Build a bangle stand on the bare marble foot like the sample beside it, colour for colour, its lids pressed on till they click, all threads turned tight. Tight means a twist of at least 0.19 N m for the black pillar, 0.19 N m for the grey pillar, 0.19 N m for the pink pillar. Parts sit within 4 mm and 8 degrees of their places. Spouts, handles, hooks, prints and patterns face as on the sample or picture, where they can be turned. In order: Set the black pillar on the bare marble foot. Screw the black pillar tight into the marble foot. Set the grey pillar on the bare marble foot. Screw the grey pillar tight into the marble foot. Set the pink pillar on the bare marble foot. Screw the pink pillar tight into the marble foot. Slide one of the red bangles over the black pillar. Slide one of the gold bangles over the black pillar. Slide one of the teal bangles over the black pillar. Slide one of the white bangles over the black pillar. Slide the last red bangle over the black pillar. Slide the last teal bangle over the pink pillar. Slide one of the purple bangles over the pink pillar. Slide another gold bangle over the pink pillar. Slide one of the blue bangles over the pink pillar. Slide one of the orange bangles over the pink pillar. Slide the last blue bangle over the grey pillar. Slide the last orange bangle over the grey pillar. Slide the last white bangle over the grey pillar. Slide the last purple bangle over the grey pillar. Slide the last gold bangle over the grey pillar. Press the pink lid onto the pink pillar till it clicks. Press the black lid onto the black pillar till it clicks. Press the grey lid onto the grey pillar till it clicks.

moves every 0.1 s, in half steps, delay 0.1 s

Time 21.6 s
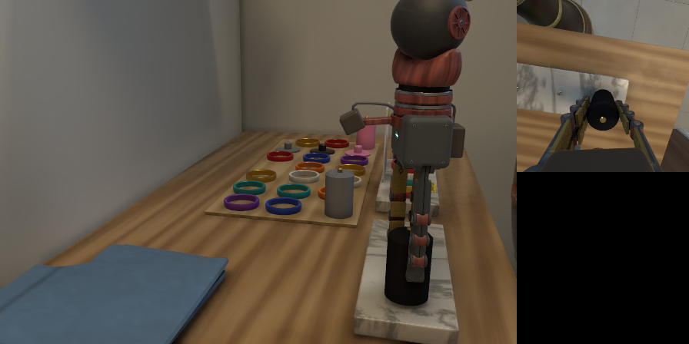C516 R544574403500600500485500401052e597420438

R503498503500608500500
R503498503500612500500
R502498505500614500500
R504498506498614499500
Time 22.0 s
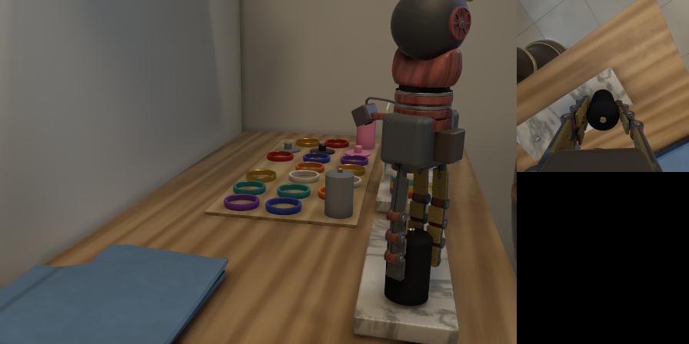C516 R544574403500600501421500438052e597420438

R504498506498612499500
R506498507500612500500
R506498507501614498500
R507498505501614498500
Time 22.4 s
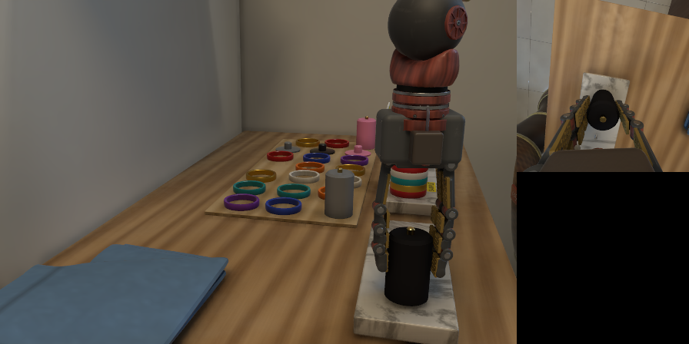C516 R544574403500600500401500516052e597420438

R507498505501614498500
R509498506501612498500
R509498506501612498500
R509498506499614497500
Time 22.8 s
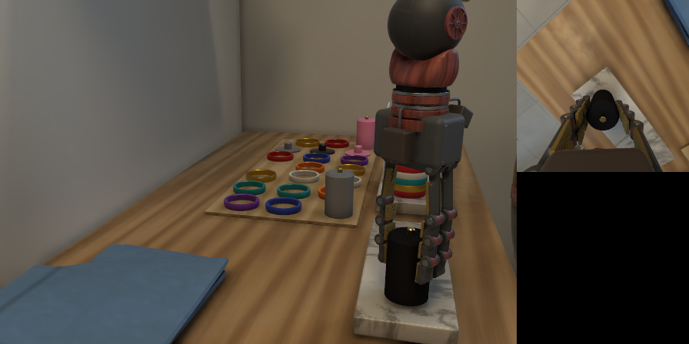C516 R544574403500600500446500584052e597420438

R509498504499614497500
R509498504499612497500
R509498504498612499500
R508498501498614499500
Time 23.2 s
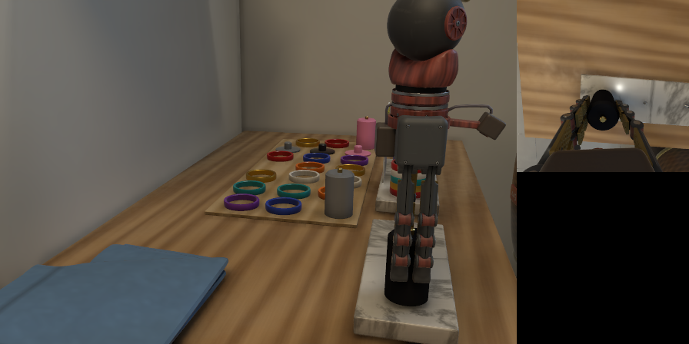C516 R544574403500600500525500597052e597420438

R508498501498614499500
R508498501496612499500
R508498501496612499500
R506498500497614501500
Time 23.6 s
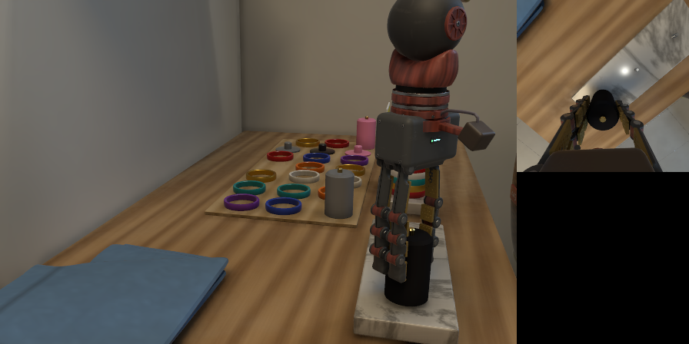C516 R544574404500600500589500547052e597420438

R506498500499604502500
R506498500500588500500
R504498500500562500500
R504496500499530502500
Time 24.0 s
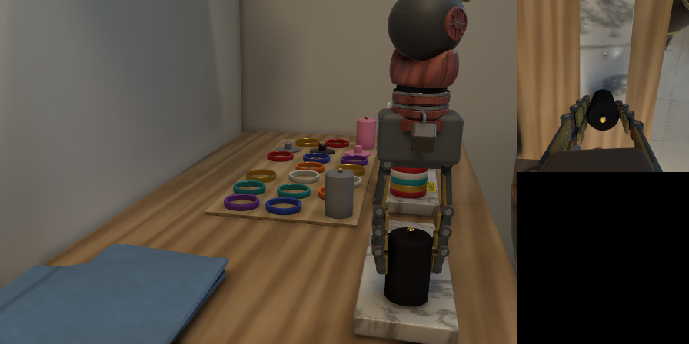C516 R544574404500600500597500474052e597420439

hold
hold
R504496500500500500514
hold
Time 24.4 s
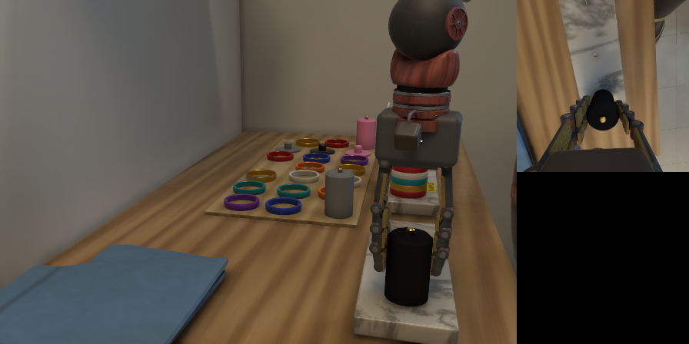C516 R544574404500600500592500461052e597420439

hold
hold
hold
hold
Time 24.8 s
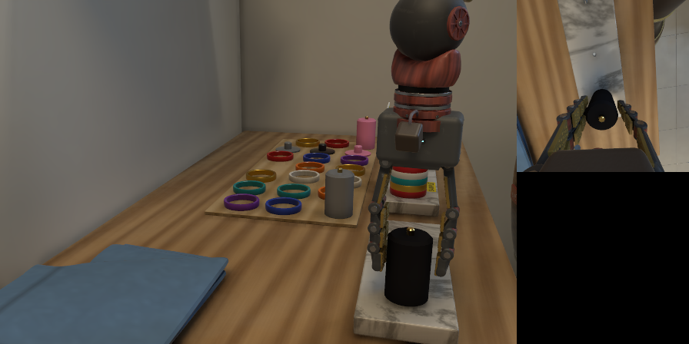C516 R545574403500600500592500461064e597420438

R501498503499496502500
R501498503499470502500
R504496501500440500500
R502496501500414500500
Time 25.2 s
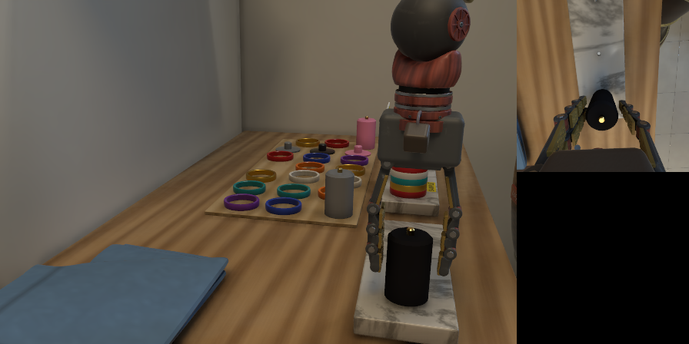C516 R544574403499600500597501476066e597420438

R502496501500398500500
R503496503500390500500
R503496503500388500500
R503496503500388500500
